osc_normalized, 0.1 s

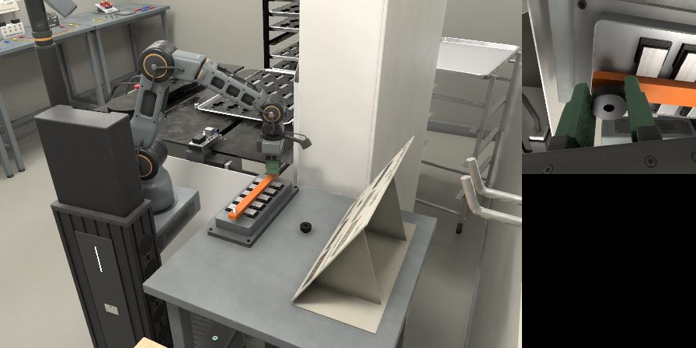R 166 -383 990, 0 1 -100, -98 -22 0, 30. Base. Camera -981 -821 1660, 80 34 -49, 37 -93 -3

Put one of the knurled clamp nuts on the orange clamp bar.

[-0.005, 0.004, 0.000, -0.003, -0.001, -0.316, 0.62, 0.000, 0.000, 0.000]
